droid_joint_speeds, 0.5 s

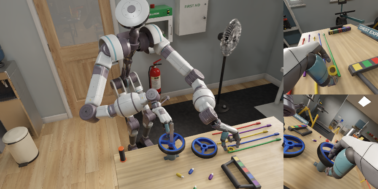R joints 62 41 -48 121 4 -89 67, 726 -183 897, 29 -9 -95, 92 -25 30, 36, tips 21 29 153, 30 85 154, 6 85 154. L joints 81 16 -60 64 9 -83 120, 969 126 784, 39 -14 -91, -34 -94 -1, 38, tips 22 -18 153, 21 -98 154, 8 -54 93. Torso joints 450. Base. Camera 1427 -756 1774, -72 43 -54, 55 83 -8

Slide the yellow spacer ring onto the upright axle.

[0.00, 0.00, 0.00, 0.00, 0.00, 0.00, 0.00, 0.71, 0.000, 0.000, 0.000, 0.000, 0.000, 0.000, 0.000, 0.000, 0.000, -0.01, -0.01, 0.01, -0.01, -0.01, 0.01, 0.00, 0.68, 0.000, 0.000, 0.000, 0.000, 0.000, 0.000, 0.000, 0.000, 0.000, 0.000, 0.000, 0.000, 0.000]
